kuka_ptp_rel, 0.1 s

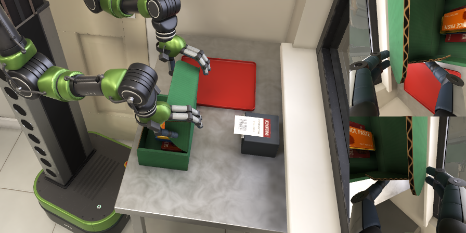R joints -4 9 104 11 -111 -23, 590 -111 203, 57 46 -69, 65 27 71, 75, tips 0 -47 145, 12 45 147, -12 46 147. L joints -19 -3 118 5 -105 26, 523 92 203, 73 -4 -68, -68 -17 -71, 75, tips 0 47 146, 12 -45 146, -12 -45 147. Torso joints 813. Base. Camera 860 -677 985, -31 57 -76, 89 46 -1

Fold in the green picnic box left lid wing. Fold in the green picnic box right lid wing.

R: PTP_REL {A1 0.26, A2 -1.46, A3 1.18, A4 -0.48, A5 0.23, A6 -1.64}
R: GRIP(54.1)
R: SET_thumb({thumb_x 0.0, thumb_y 3.6, thumb_z 0.1})
R: SET_index({index_x 0.0, index_y -4.1, index_z 0.0})
R: SET_middle({middle_x 0.0, middle_y -4.9, middle_z 0.0})
L: PTP_REL {A1 -1.13, A2 -1.11, A3 0.67, A4 -0.45, A5 0.12, A6 0.44}
L: GRIP(54.2)
L: SET_thumb({thumb_x 0.0, thumb_y -3.2, thumb_z 0.1})
L: SET_index({index_x 0.0, index_y 4.4, index_z 0.0})
L: SET_middle({middle_x 0.0, middle_y 4.4, middle_z 0.0})
